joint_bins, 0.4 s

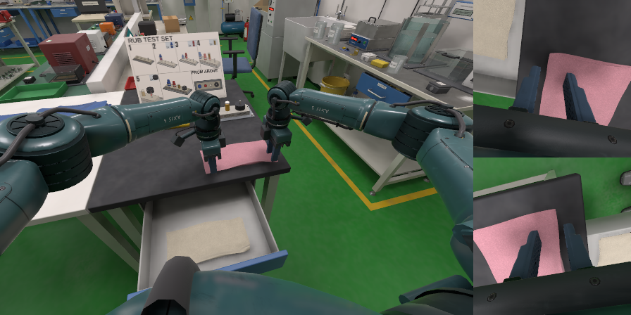R joints 77 41 -84 77 -99 85 -54, 546 -256 835, 0 0 -100, -100 -1 0, 30. L joints 88 -7 -107 47 -79 76 -37, 545 -54 834, 0 -1 -100, 100 0 0, 30. Torso joints 348. Base. Camera 109 -21 1280, 70 -18 -69, -25 -97 0

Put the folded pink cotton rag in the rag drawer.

121 126 126 122 125 119 125 69 120 126 124 124 123 121 128 69 128 128 128 128
